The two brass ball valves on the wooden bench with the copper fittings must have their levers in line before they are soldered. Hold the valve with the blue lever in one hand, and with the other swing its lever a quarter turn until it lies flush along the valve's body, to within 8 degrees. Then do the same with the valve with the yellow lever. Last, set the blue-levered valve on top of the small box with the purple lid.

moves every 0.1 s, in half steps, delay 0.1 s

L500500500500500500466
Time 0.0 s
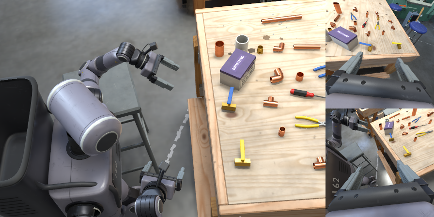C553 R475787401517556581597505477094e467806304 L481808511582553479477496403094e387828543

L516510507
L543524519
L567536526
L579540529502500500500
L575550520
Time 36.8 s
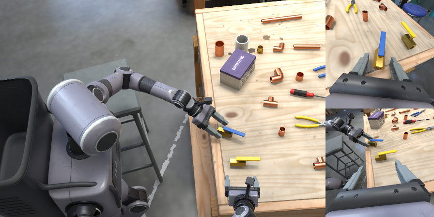C553 R537840415504551586600501494085e476822327 L528863480574556462455500411060e425835536

L504502498
hold
L500500500500500500460
L500500500500500500460
L500500500500500500460
hold
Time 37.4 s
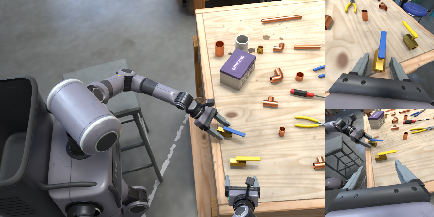C553 R537840415504551586600501494085e476822327 L529863480574556463455500411058e425835536

L500500500500500500460
L500500500500500500490
L500500500500500500490
L500500500500500500490
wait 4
L500472504
L502444510
L507432532500498498500
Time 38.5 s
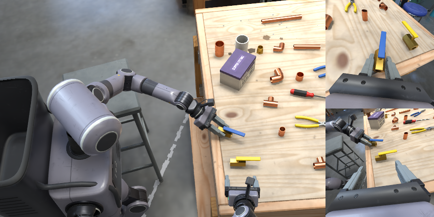C553 R537840415504551586600501494085e476822327 L529860481574556463455500411033e426833537

L510440556
R500500500 L515450578500496500500
L519456591
L519464595500496498500
L519464597500494498500
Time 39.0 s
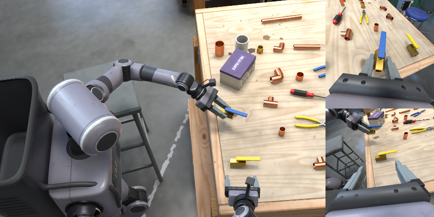C553 R537840415504551586600501494085e476822327 L532847498575556465457500410033e424823543

L519462595500494498500
L519464593500494500500
L519464595500494500500
L519468595500494500500
L519474595
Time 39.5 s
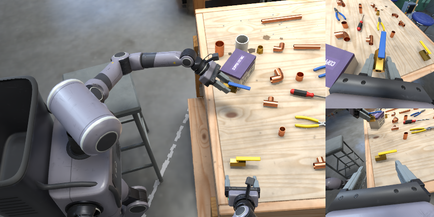C553 R537840415504551586600501494085e476822327 L538837524576556468462500408033e425818545

L519482593
L519490595500498498500
L519496591
L517500579
L512500564502498500500
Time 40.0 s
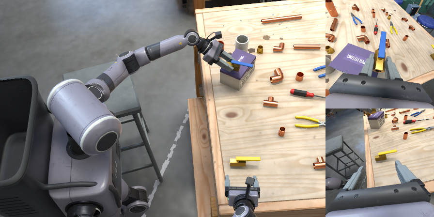C553 R537840415505551586600501494085e476822327 L543834549577555469463500407033e435816542

L507500542
L505498526
hold
L500498504
hold
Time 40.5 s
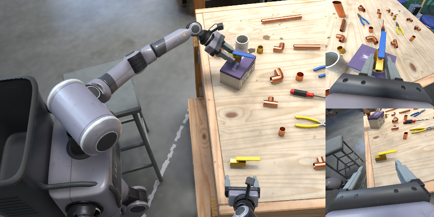C553 R537840415505551586600501494085e476822327 L545834557577556470464500407033e439813540

hold
L500512500
L500526500
L500530500
L500522500
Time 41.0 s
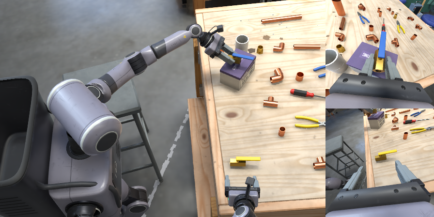C553 R537840415504551586600501494085e476822327 L545839557577556470464500407033e439815539

L500514498
L500508500
L500502500
hold
hold
L500502500500500500535
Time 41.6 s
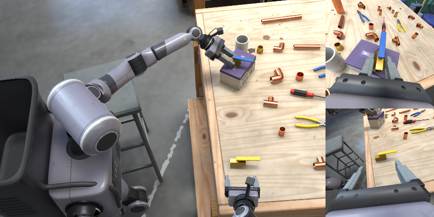C553 R537840415504551586600501494085e476822327 L545841557577556470464500407033e439816539

hold
hold
hold
hold
hold
L490492504
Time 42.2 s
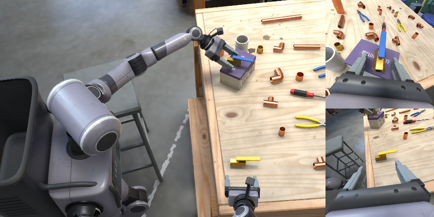C553 R537840415504551586600501494085e476822327 L545841557577556470464500407068e439816539

L470480511
L451462520500500500526
L435444524
L429432526
L429428526
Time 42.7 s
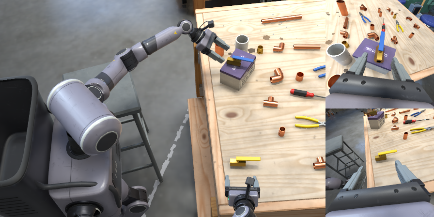C553 R537840415504551586600501494085e476822327 L532830562578556471464501407092e426813547

L435432524
L445442522
L457456517
L470470511
L484484505
